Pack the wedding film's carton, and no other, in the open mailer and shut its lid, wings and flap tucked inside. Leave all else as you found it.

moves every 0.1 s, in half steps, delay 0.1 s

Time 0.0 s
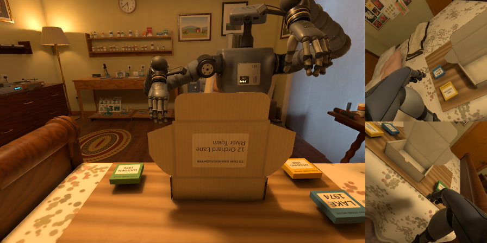C519 R482555436500600500505500400096t515488623i521606624m504606625r487607622l472604602e457544527 L585509394500600500495500600096t515512623i521394624m504394625r487393622l472396602e651492452

hold
B505500494
B518500479
R499502499 B534499462
L495506491 B543498452
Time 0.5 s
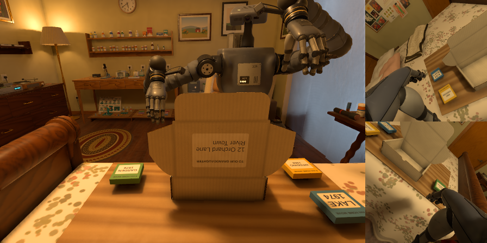C519 R477555436500600500500500400096t515488623i521606624m504606625r487607622l472604602e457544527 L577508389499600499500501600096t515512623i521394624m504394625r487393622l472396602e645492442

B543498452
R499500501 B534499463
B518500481
L507494507
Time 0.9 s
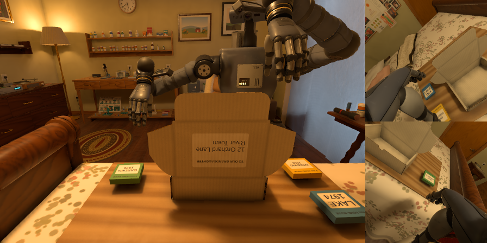C519 R464556433500600501489501401096t515488623i521606624m504606625r487607622l472604602e455544528 L558510375500600501511499599096t515512623i521394624m504394625r487393622l472396602e633492422

R507494505 L508494506
hold
hold
R497502497
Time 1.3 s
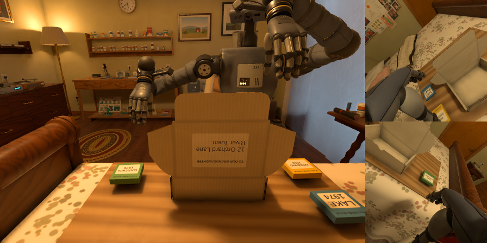C519 R465555434500600500489500401096t515488623i521606624m504606625r487607622l472604602e455544528 L559509376500600500511500599096t515512623i521394624m504394625r487393622l472396602e633492422

hold
hold
L501500501
hold
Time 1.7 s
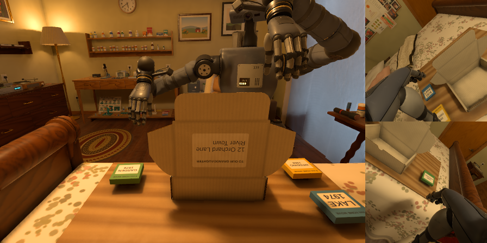C519 R465555434500600500489500401096t515488623i521606624m504606625r487607622l472604602e455544528 L559509376500600500511500599096t515512623i521394624m504394625r487393622l472396602e634492422

hold
L506518500500498500500
L516540499
L524568497500496500500
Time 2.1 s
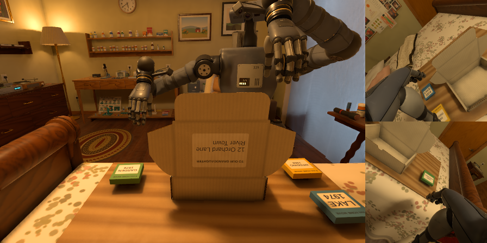C519 R465555434500600500489500401096t515488623i521606624m504606625r487607622l472604602e455544528 L560513376500600500510500599096t515512623i521394624m504394625r487393622l472396602e636495421

L530586497500492500500
L533596498500492500500
L534596499500492500500e540552494
L534596499500492500500e541548498
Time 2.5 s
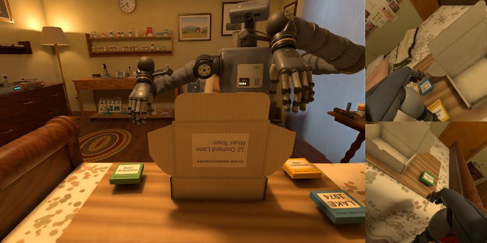C519 R465555434500600500489500401096t515488623i521606624m504606625r487607622l472604602e455543528 L567533375500600500505500600096t515512623i521394624m504394625r487393622l472396602e644507419

L534596499500494500500
L536596498501494499500
L536590498500492500500
L543582500500494500500
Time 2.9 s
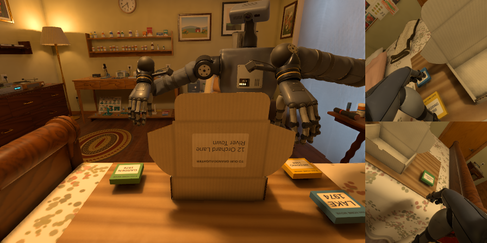C519 R465555434500600500489500401096t515488623i521606624m504606625r487607622l472604602e455544527 L575553375500600500499500600096t515512623i521394624m504394625r487393622l472396602e652518420

L550572499
L546554497e542522511
L536536498
L521516500
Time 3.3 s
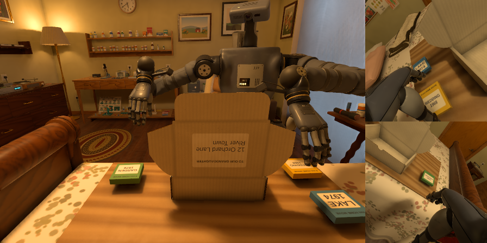C519 R465555434500600500489500401096t515488623i521606624m504606625r487607622l472604602e455543528 L584565374500600500498500600096t515512623i521394624m504394625r487393622l472396602e661524422

hold
L500500500
hold
L500500500
L500512500
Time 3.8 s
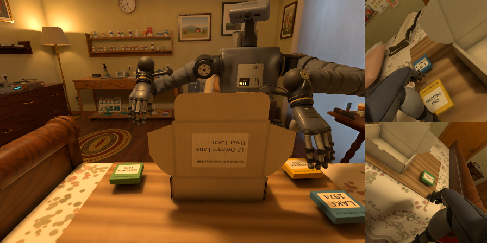C519 R465555434500600500489500401096t515488623i521606624m504606625r487607622l472604602e455544528 L585566374500600500498500600096t515512623i521394624m504394625r487393622l472396602e662524423

L500528497
L500538497
L501538499
L500534500
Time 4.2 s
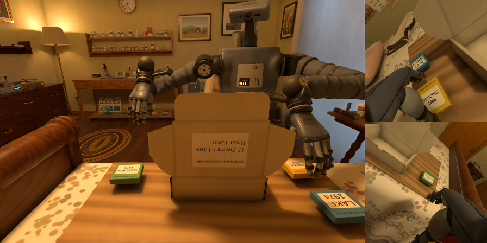C519 R465555434500600500489500401096t515488623i521606624m504606625r487607622l472604602e455544528 L585573374500600500498500600096t515512623i521394624m504394625r487393622l472396602e662528423

L500530500
L500518500
hold
hold
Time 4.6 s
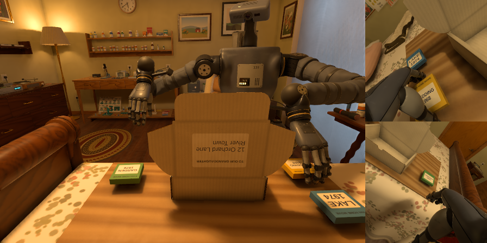C519 R465555434500600500489500401096t515488623i521606624m504606625r487607622l472604602e455544528 L585577374500600500498500600096t515512623i521394624m504394625r487393622l472396602e662530424

hold
Lt500494501i500506501m500507500r500507500l500505503
Lt500489501i500512501m500512500r500512500l500509505
Lt500488501i500513501m500512500r500512500l500509504
Lt500487500i500512500m500512500r500512500l501510504
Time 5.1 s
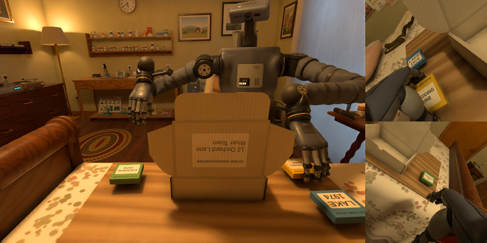C519 R465555434500600500489500401096t515488623i521606624m504606625r487607622l472604602e455544528 L585577374500600500498500600082t515502624i521406626m504405625r488404622l472404606e662530424

Li500506500m500507500r500506500
Lt500494501i500502500m500499500r500504500l500503501
Lt500485501i500505501m500499500r500501500
Lt500478501i500509501m500502500r500502500
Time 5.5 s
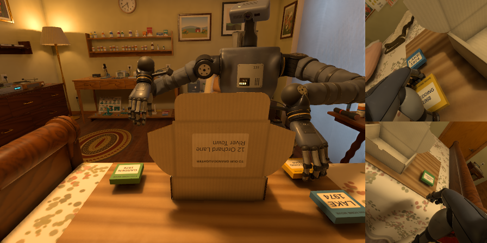C519 R465555434500600500489500401096t515488623i521606624m504606625r487607622l472604602e455544528 L585577374500600500498500600077t516499624i521408625m504407625r487409622l472410608e662530424

Lm500504500
Lt500479499i500512500m500507499l500502501
Lt499480499i500513500
Lm500506500
Lr500504500
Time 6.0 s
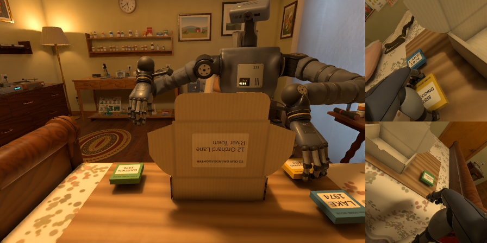C519 R465555434500600500489500401096t515488623i521606624m504606625r487607622l472604602e455544528 L585577374500600500498500600075t516498625i521408625m504408625r487408621l472410609e662530424

R503494492499500499500t500506501i500494501m500493500r500493500l500495503 L500494500
R509480471499498496500t500512501i500488501m500488500r500488500l500491505 L500478500
R517464447496498493500t500512501i500487501m500488500r500488500l500491504 L499460501
R524452428494496490500t500513500i500489500m500488500r500488500l501490504 L497450500e496468493
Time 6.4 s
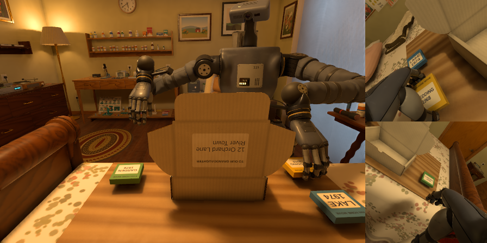C519 R466552429502600500490500401085t515497624i521596626m504597625r488597622l472598606e452536523 L585574374500600500498500600075t515498624i521409625m504408625r487409621l472410609e662529423

R527446422492496488500t500512500i500489500m500488500r500488500l501492503 L492446500
R521448428492498488500t500512500i500489500m500488500r500488500l500487502e486308475 L480452499
R518452436494500490500t500512500i500489500m500488500r500488500l500486501e506324471 L470460497500502500500
R521454430494498490500t500511500i500489500m500488500r500488500l500489500 L456468496500504500500
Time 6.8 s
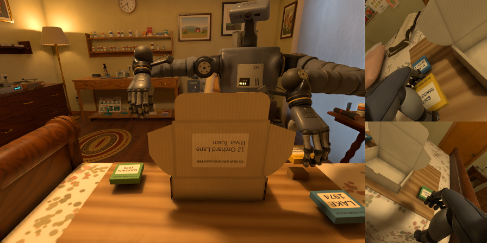C519 R471542414510599496492496400056t515511624i521582626m504583625r488583622l473584610e449499517 L582564374500600500498500600075t515498624i521409625m504408625r487409621l472410609e658523421

R526448418491496487500t500510500i500488500m500488500r500488500l500491499 L437478495500506500500
R529440410490496485500t500509500i500494500m500495500r500495500l500497500 L421484495500506500500
R529438410490498485500t500502500i500495500m500495500r500496500l500496500 L415492495500504500500
R529440410491498487500t500503500l500497500 L415496495500504500500
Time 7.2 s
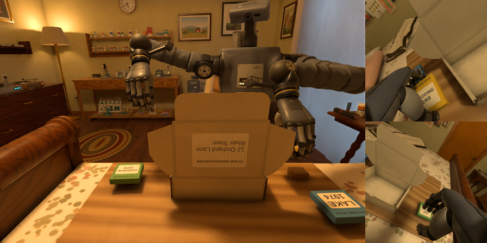C519 R477530396519598491493492401033t515523625i521570626m504571625r488571622l472574609e455481502 L568559373500600500502500600075t515498624i521409625m504408625r487409621l472410609e644521420

R531440408491496487500t500506498i500494499m500497499 L415500495e416486502
R532446407491496487500t500502500i500499500m500499500l500499500 L415502495
R531454408492496485500 L415502495e416482514
R531466408492498488500 L418502495499502501500e415476516
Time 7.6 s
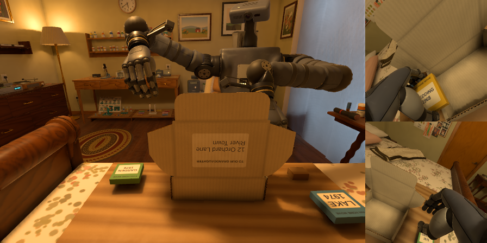C519 R484518376528595486495487401026t515526624i521567625m504568625r488569622l472571609e463476484 L549560372500600501504499600075t515498624i521409625m504408625r487409621l472410609e625518421

R532480407494498490500 L425502494e422480521
R532492415495498491500 L437502495
R525498435495498494500 L453500496
R515500460496500496500 L472498498
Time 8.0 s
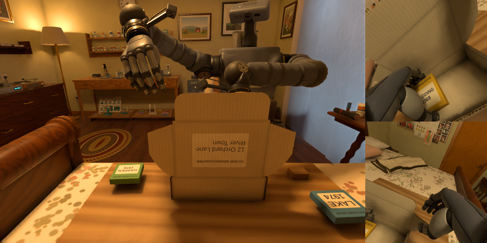C519 R491514358536592484496484401028t515525624i521568626m504568625r488569622l472571609e471479468 L534560370500600501505499600075t515498624i521409625m504408625r487409621l472410609e610515426

R507498483
L499498501
hold
hold
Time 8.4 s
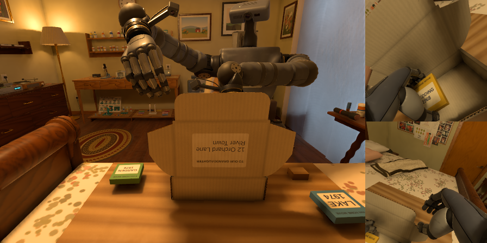C519 R492514354537591483496483402028t515525624i521568626m504568625r488569622l472571609e473479466 L532560370500600500505500600075t515498624i521409625m504408625r487409621l472410609e608515427

R499500501
R496498504
R488492508497502500500
R479488513 Lt498478500i499511501r501504500l501500500
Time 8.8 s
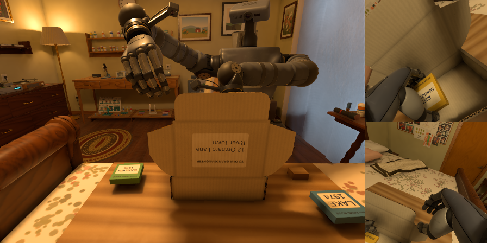C519 R491514354537591482495483402028t515525624i521568626m504568625r488569622l472571609e472479467 L532560370500600500505500600075t515498624i521409625m504408625r487409621l472410609e608515427

R469484519499504501500
R460480525499504501500e487486528
R454474530497504500500e484484536
R447472537494506500500e478488544
